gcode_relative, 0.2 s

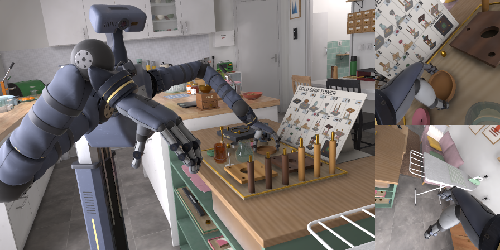R 374 -500 299, 0 0 -100, 100 0 0, 96, tips 15 -12 123, 21 106 124, 4 106 125, -13 107 122, -28 104 102. L 542 359 28, 0 0 -100, -96 -28 0, 84, tips 15 3 124, 24 -96 125, 6 -96 125, -10 -40 62, -21 -39 56. Base. Camera 564 -992 496, -27 93 -24, 96 25 -9

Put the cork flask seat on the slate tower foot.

T2 G91 G1 X-0.8 Y1.2 Z22.2 A0.5 B-0.2 C0.5 S69.7
T2 M100 (ring) 0.1 0.1 -1.3
T2 M100 (little) -0.5 0.1 -1.3
